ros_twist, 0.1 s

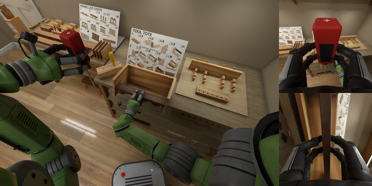R 529 -72 904, 86 -48 -17, 15 -9 98, 9, tips 18 -12 144, 18 13 146, -18 13 146, -18 -12 144. L 463 144 1277, 72 -61 -33, -64 -77 1, 35, tips 19 25 146, 18 -25 145, -18 -25 144, -18 26 146. Base. Camera 101 -8 1558, 55 -8 -83, -13 -99 0

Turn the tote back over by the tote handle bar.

right_twist: {linear: {x: 0.129, y: -0.070, z: -0.067}, angular: {x: -0.14, y: -0.31, z: 0.01}}
right_gripper: {position: 0.000}
right_thumb: {thumb_x: 0.000, thumb_y: 0.000, thumb_z: 0.000}
right_index: {index_x: 0.000, index_y: 0.000, index_z: 0.000}
right_middle: {middle_x: 0.000, middle_y: 0.000, middle_z: 0.000}
right_ring: {ring_x: 0.000, ring_y: 0.000, ring_z: 0.000}
left_twist: {linear: {x: 0.084, y: -0.016, z: -0.201}, angular: {x: 0.00, y: 0.00, z: 0.00}}
left_gripper: {position: 0.020}
left_thumb: {thumb_x: 0.000, thumb_y: 0.000, thumb_z: 0.000}
left_index: {index_x: 0.000, index_y: 0.000, index_z: 0.000}
left_middle: {middle_x: 0.000, middle_y: 0.000, middle_z: 0.000}
left_ring: {ring_x: 0.000, ring_y: 0.000, ring_z: 0.000}
cmd_vel: {linear: {x: 0.000, y: 0.000}, angular: {z: 0.00}}
